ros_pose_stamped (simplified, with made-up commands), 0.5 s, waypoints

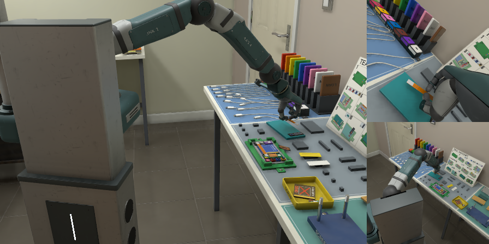R 485 -566 42, 4 2 -100, 53 -85 0, 0, tips 18 35 107, 19 55 108, 7 44 65. Base. Camera -829 -454 573, 90 21 -38, 21 -98 -3
pose: {position: {x: 0.4846, y: -0.5657, z: 0.0417}, orientation: {x: -0.961, y: -0.277, z: -0.021, w: 0.006}}
gripper: {position: 0.0003}
thumb: {thumb_x: 0.0177, thumb_y: 0.0346, thumb_z: 0.1066}
index: {index_x: 0.0186, index_y: 0.0553, index_z: 0.1079}
middle: {middle_x: 0.0065, middle_y: 0.0445, middle_z: 0.0646}
base: {forward: 0.0000, left: 0.0000, turn_left: 0.000}

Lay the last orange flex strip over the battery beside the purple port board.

pose: {position: {x: 0.3882, y: -0.5391, z: 0.0443}, orientation: {x: -0.976, y: -0.213, z: -0.033, w: 0.008}}
gripper: {position: 0.0000}
thumb: {thumb_x: 0.0178, thumb_y: 0.0377, thumb_z: 0.1054}
index: {index_x: 0.0190, index_y: 0.0524, index_z: 0.1065}
middle: {middle_x: 0.0065, middle_y: 0.0440, middle_z: 0.0653}
